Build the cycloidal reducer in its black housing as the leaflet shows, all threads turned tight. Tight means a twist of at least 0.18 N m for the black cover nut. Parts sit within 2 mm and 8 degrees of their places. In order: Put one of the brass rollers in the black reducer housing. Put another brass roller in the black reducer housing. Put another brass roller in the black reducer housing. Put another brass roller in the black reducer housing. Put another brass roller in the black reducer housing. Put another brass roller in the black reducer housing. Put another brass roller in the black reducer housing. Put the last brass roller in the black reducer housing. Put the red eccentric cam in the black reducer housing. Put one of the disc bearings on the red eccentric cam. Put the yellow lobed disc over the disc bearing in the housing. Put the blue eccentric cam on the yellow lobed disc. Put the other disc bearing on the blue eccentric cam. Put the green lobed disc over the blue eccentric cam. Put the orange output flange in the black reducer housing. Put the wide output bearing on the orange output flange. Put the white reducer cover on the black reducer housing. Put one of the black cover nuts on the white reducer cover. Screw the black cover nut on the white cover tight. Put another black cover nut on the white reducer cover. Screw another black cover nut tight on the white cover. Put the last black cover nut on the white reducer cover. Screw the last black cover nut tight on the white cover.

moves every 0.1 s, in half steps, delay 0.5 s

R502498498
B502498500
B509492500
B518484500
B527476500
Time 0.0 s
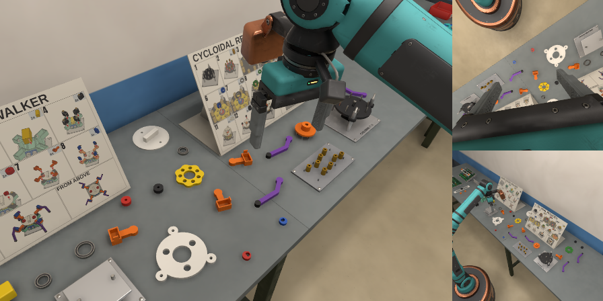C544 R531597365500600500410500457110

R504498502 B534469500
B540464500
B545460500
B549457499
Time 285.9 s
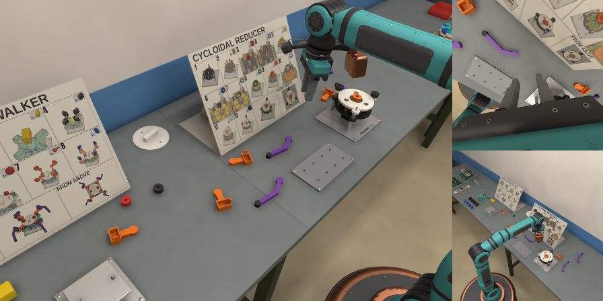C544 R562651466501600501477500597033

R374510392498436502500
R372510394498436502500
R372514396498436502500
R370512398498438502500
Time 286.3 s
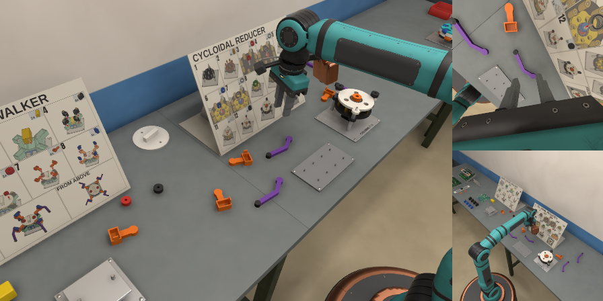C544 R545652450501600501448500585033

R368514402498440502500
R364516408498442502500
R363520416500444502500
R367520428500450502500
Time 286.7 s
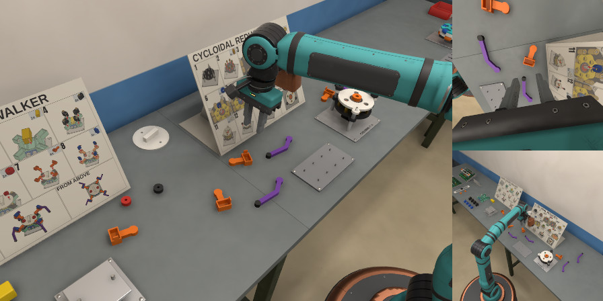C544 R524654433501600501421500561033

R373522442500456502500
R375530458498460502500
R379542468498462502500
R392558476498466502500
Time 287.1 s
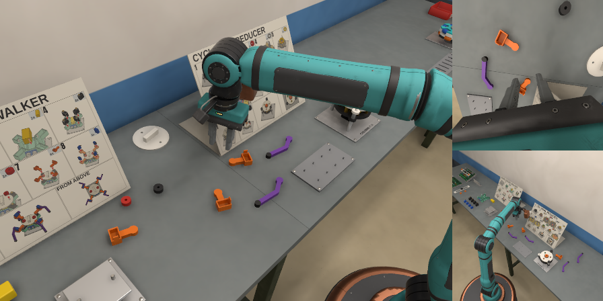C544 R502657417501600500405501532033

R414566480500472502500
R446564487500478502500
R470554491500484502500
R490536498
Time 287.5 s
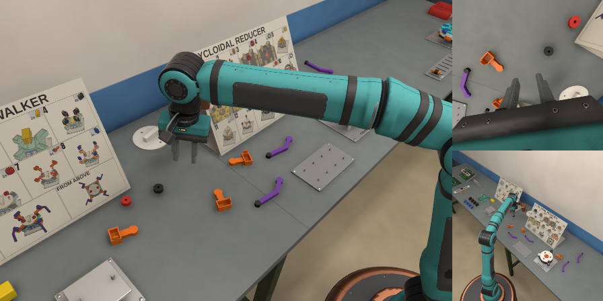C544 R481662409501600500400501508033

hold
hold
R502498498
hold
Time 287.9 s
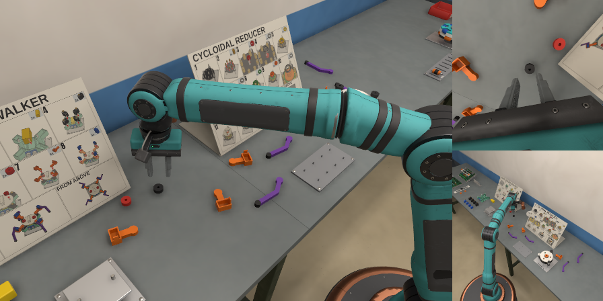C544 R469674407500600500400500492033

hold
hold
hold
R504494500
hold
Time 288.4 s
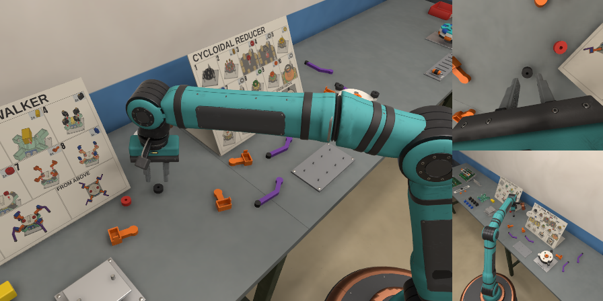C544 R469675407500600500400500492033

hold
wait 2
R502508500500500500503
R504520500
R504532500
